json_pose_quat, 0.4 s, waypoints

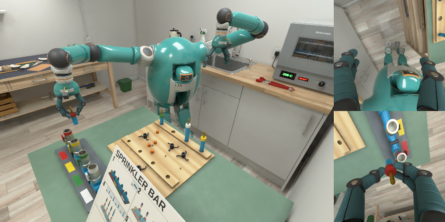R 402 -656 209, 2 -5 -100, 8 -100 5, 15, tips 0 -16 144, 12 16 146, -12 17 146. L 325 97 330, 0 0 -100, 0 -100 0, 126, tips 0 75 145, 12 -74 147, -12 -74 147. Base. Camera 1146 -512 635, -79 31 -53, 35 94 2
{"right": {"position": [0.402, -0.656, 0.209], "rotation": [0.023, 0.999, 0.039, 0.008], "gripper": 0.015, "thumb": [0.000, -0.016, 0.144], "index": [0.012, 0.016, 0.146], "middle": [-0.012, 0.017, 0.146]}, "left": {"position": [0.325, 0.097, 0.330], "rotation": [0.001, 1.000, 0.000, -0.001], "gripper": 0.126, "thumb": [0.000, 0.075, 0.145], "index": [0.012, -0.074, 0.147], "middle": [-0.012, -0.074, 0.147]}, "base": [0.000, 0.000, 0.000]}

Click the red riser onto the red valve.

{"right": {"position": [0.399, -0.683, 0.215], "rotation": [0.026, 0.999, 0.027, -0.004], "gripper": 0.001, "thumb": [0.000, -0.002, 0.139], "index": [0.012, 0.005, 0.142], "middle": [-0.012, 0.005, 0.142]}, "base": [0.001, 0.000, 0.000]}
